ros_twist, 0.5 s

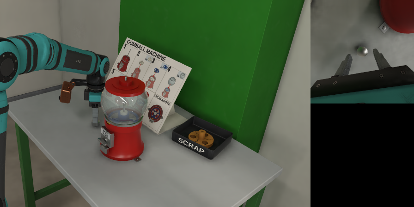R 542 406 46, 0 0 -100, -40 -92 0, 60. Camera 101 -700 776, 48 73 -48, 86 -50 9

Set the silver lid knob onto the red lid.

twist: {linear: {x: 0.001, y: -0.001, z: -0.053}, angular: {x: 0.00, y: 0.00, z: 0.00}}
gripper: {position: 0.060}
